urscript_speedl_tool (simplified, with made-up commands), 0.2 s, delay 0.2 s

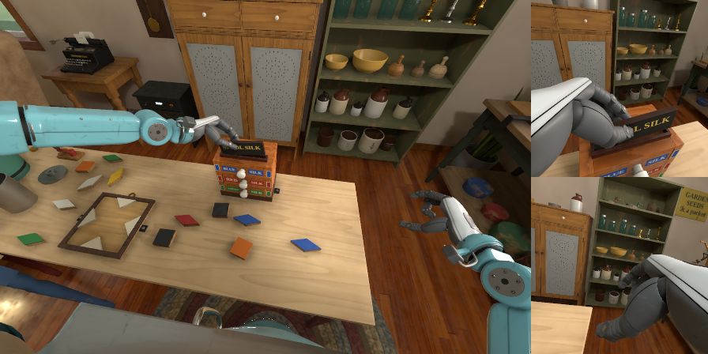R 370 450 270, -35 74 57, 48 -38 79, 45, tips 15 6 125, 15 88 126, 6 44 74. L -95 402 472, 71 70 -7, -13 4 -99, 5, tips 15 -36 124, 24 -56 125, 7 -56 125. Base. Camera 651, 0 76 64, 100 0 0

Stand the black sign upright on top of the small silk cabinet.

right: speedl(in_tool([0.000, 0.000, 0.000, 0.00, 0.00, 0.00]), a=5)
right: rq_move(136)
right: set_thumb([0.000, 0.000, 0.000])
right: set_index([0.000, 0.000, 0.000])
right: set_middle([0.000, 0.000, 0.000])
left: speedl(in_tool([-0.005, -0.001, 0.029, 0.00, -0.42, 0.02]), a=5)
left: rq_move(255)
left: set_thumb([0.000, 0.000, 0.000])
left: set_index([0.000, 0.000, 0.000])
left: set_middle([0.000, 0.000, 0.000])
set_base([0.000, 0.000, 0.00])
